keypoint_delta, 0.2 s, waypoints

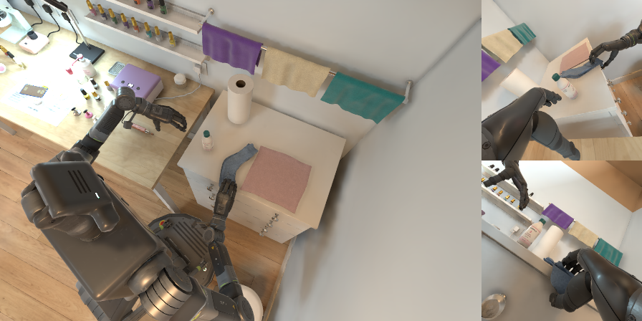R -14 1093 358, 23 51 83, 13 -86 49, 53, tips 15 14 124, 21 82 125, 4 83 126, -13 80 122, -28 82 110. L -256 965 576, 18 98 -1, -98 18 6, 96, tips 15 12 123, 21 -106 124, 4 -106 125, -13 -107 122, -28 -104 102. Base. Camera 1397, 4 91 41, 100 -5 0

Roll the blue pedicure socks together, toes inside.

R498500495501489508497503497t500503500i500495500m500495500r500495500l500497500 L500500500 B500500500
